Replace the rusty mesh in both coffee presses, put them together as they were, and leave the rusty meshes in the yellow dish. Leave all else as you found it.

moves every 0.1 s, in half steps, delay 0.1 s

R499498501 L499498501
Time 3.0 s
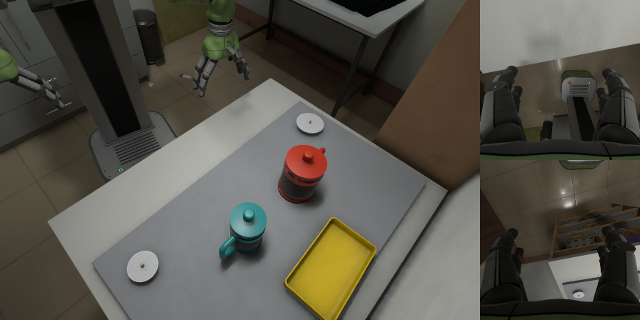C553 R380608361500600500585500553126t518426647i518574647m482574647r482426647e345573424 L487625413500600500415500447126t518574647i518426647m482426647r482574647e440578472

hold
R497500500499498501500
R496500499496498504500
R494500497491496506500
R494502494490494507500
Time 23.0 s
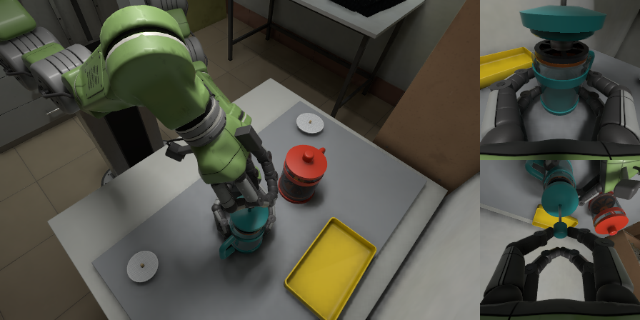C553 R507590302552584488522500598015t519486645i518516646m482504645r482496645e424577352 L504633304514524404401500486062t518539646i518462646m482461646r482540646e459619433

R497482503
hold
hold
hold
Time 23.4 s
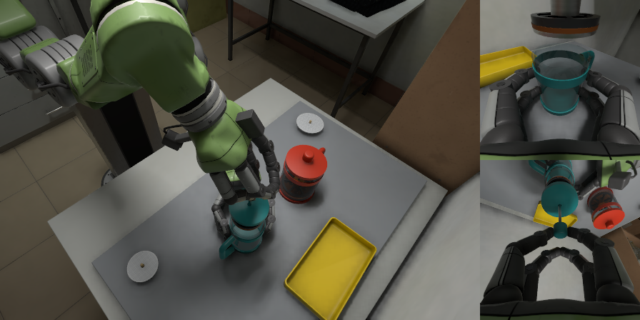C553 R507585303551585488522500598015t518486645i518516646m482504645r482496645e424573352 L504633304513524404401500486062t518539646i518462646m482461646r482540646e459619433

hold
Lt500490499i500516498m500516498r500483498
Lt500497500i500505500m500505500r500495500
Lt500501500i500499500m500499500r500501500
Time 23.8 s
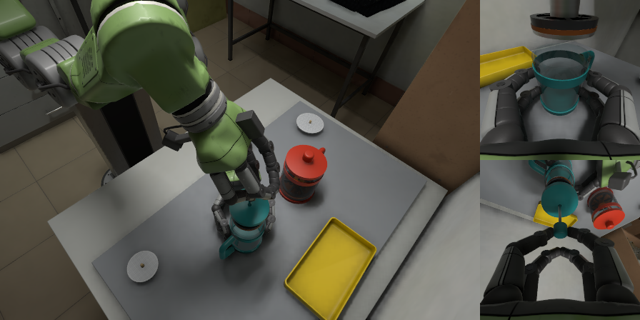C553 R507585303551585488522500598015t518486645i518516646m482504645r482496645e424573352 L504633304513524404401500486062t518540646i518461647m482460646r482540646e459619433

Lt500501500i500499500m500499500r500501500
Lt500502500i500498500m500498500r500501500
Lt500502500i500498500m500498500r500502500
Lt500504500i500495500m500496500r500504500
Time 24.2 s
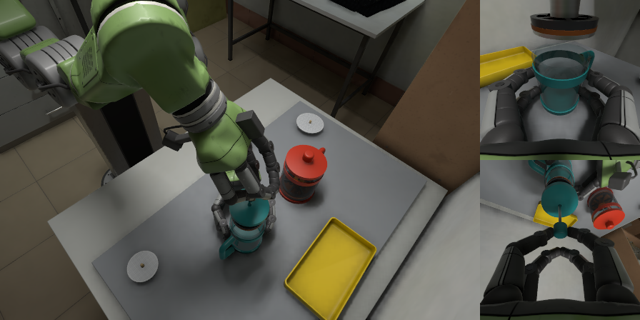C553 R507585303551585488522500598015t518486645i518516646m482504645r482496645e424573352 L504633304513524404401500486066t518542646i518459647m482458646r482542647e459619433

hold
Li500497500r500502500
hold
hold
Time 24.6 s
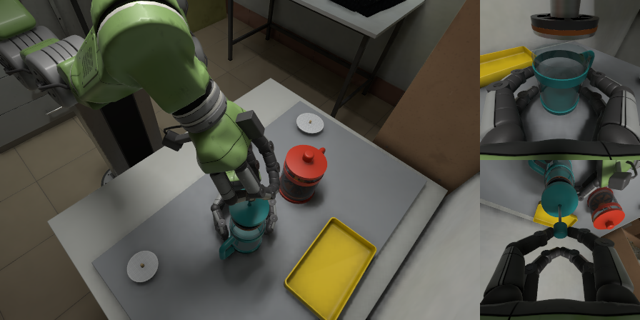C553 R507585303551585488522500598015t518486645i518516646m482504645r482496645e424573352 L504633304513524404401500486074t518545646i518455647m482455646r482545647e459619433

hold
L497496514t500502500i500498500m500498500r500502500
L495494530
L492492549
L489492561
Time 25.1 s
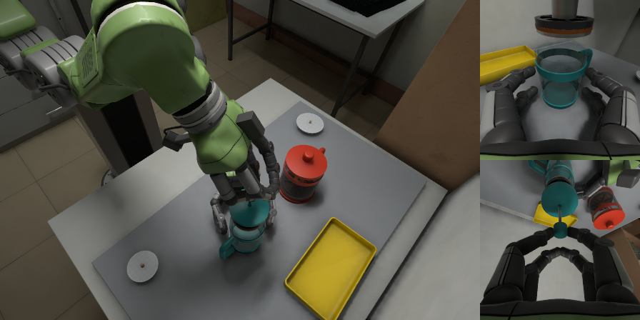C553 R507585302551585488522500598015t518486645i518516646m482504645r482496645e424573352 L503633308514524404401500486077t518547646i518454647m482453646r482547647e458620436

L492492552
L494494537
L495498518
hold
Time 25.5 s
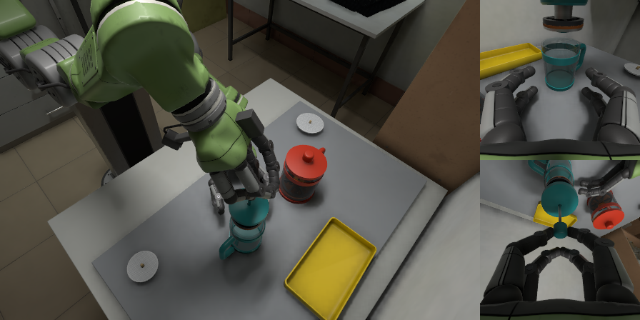C553 R507585303551585488522500598015t518486645i518516646m482504645r482496645e424573351 L502632318514524404401500486078t518547646i518453647m482453646r482547647e454622445

hold
hold
hold
L497494517t500497500i500502500m500503500r500497500
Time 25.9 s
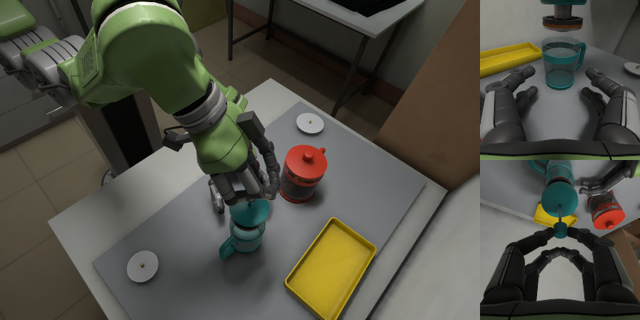C553 R507585302551585488522500598015t518486645i518516646m482504645r482496645e424573351 L502632318513524404401500486078t518547646i518453647m482453646r482547647e454622445

R497496506 L495490535t500491500i500508500m500509500r500492500
R497496517 L492486561500502500500t500488500i500512500m500512500r500488500
R495496535 L489480578t500488500i500512500m500512500r500488500
R490496559 L488478589499502499500t500488500i500512500m500512500r500488500
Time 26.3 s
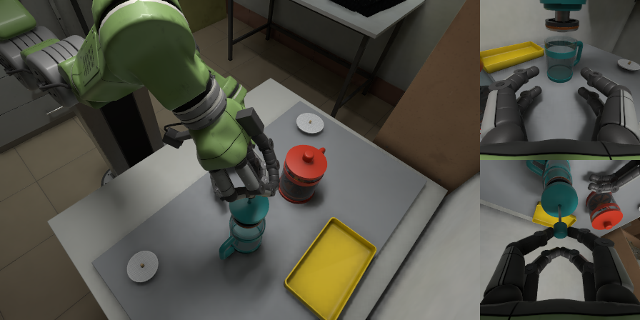C553 R507585306551585488522500598015t518486645i518516646m482504645r482496645e424574354 L501629330513525404401500487056t518536647i518463647m482464646r482537647e450623454

R487498576 L487478593t500488500i500512500m500512500r500488500
R486498583 L487478590500504500500t500497499i500506499m500505499r500494499
R487498585 L489480583t500485495i500523493m500522493r500478493
R489500583 L492484564t500497500i500504500m500503500r500497500
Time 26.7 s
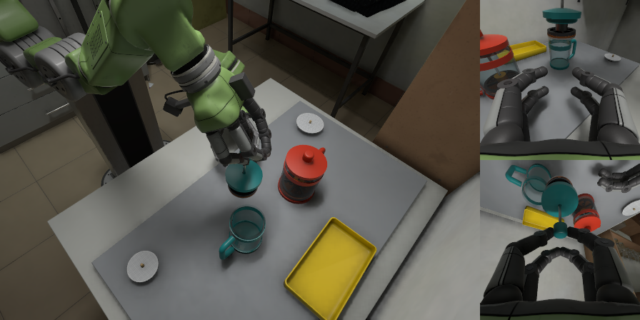C553 R504585323552585488522500597015t518486645i518516646m482504645r482496645e420579363 L498625349511525404401500489032t518525645i518477645m482477645r482523645e440622467

R489506580 L494490542t500491498i500512497m500512497r500488497
R489528566e485538537 L497496520500502500500t500482494i500524489m500524490r500476490e491496508
R491554548e494526514 L497498506t500503502i500495502m500495502r500505502e500502500
R495568524
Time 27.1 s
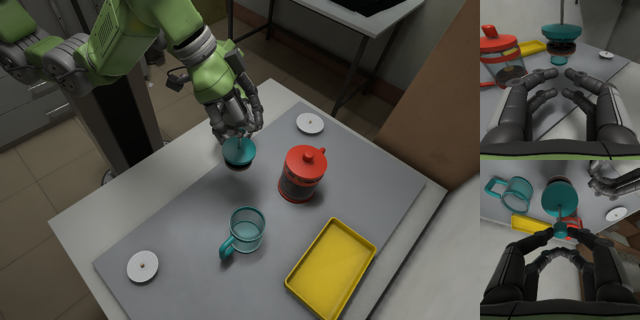C553 R503590337551585488522500597014t518486645i518516646m482504645r482496645e418584370 L498623355510525404401500490000t518510642i518495640m482494640r482506640e437622469

R497568508
R496564501 Lt500505501
R496556501
R496542501
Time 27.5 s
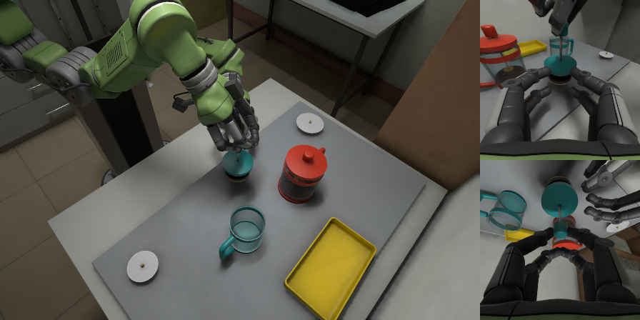C553 R502605339551585488522500598014t518486645i518516646m482504645r482496645e413593374 L498623355510525404401500490029t518523647i518478647m482477646r482523646e438622469

R499530501
R499520501
R499516501
Re501514499
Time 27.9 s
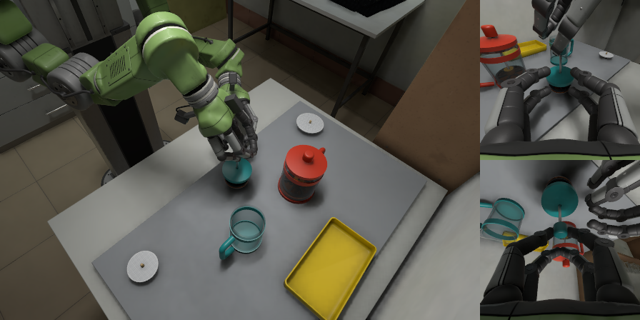C553 R502611339551585488522500598014t518486645i518516646m482504645r482496645e411598375 L498623355510525404401500490030t518523647i518477647m482477646r482523646e437622469

R497500500
hold
hold
hold
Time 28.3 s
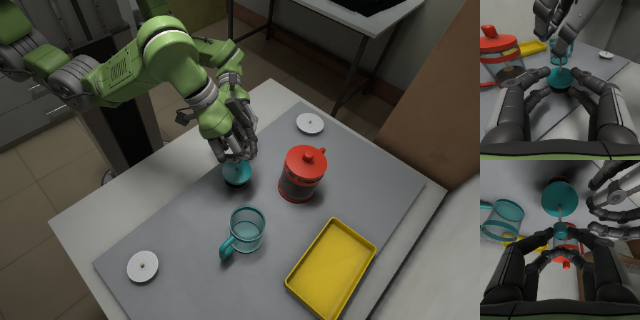C553 R502612339551585488522500598014t518486645i518516646m482504645r482496645e411599375 L498623355510525404401500490030t518523647i518477647m482477646r482523646e437622469

hold
L499500487
R496498501 L501500472
L502500459
